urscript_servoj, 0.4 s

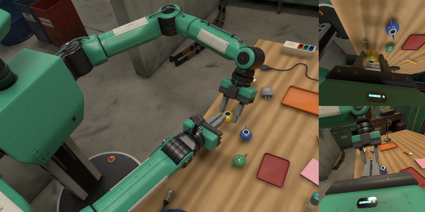R joints 87 8 -96 81 -80 8 -13, 651 258 179, 25 93 -26, 97 -26 0, 4. L joints 93 52 -96 75 126 -83 95, 655 316 122, -15 -53 -83, 96 -27 0, 44. Torso joints 544. Camera 840 -213 829, -46 50 -73, 85 48 -20
servoj([1.5137, 0.1348, -1.6719, 1.4058, -1.3965, 0.1429, -0.2187]) # right
rq_move(245) # right
servoj([1.6303, 0.9022, -1.6822, 1.3085, 2.2070, -1.4501, 1.6500]) # left
rq_move(153) # left
set_torso([0.544])

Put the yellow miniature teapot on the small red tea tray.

servoj([1.5237, 0.1026, -1.6943, 1.3789, -1.4013, 0.1356, -0.2001]) # right
rq_move(255) # right
servoj([1.6361, 0.8872, -1.6805, 1.3077, 2.2084, -1.4398, 1.6756]) # left
rq_move(176) # left
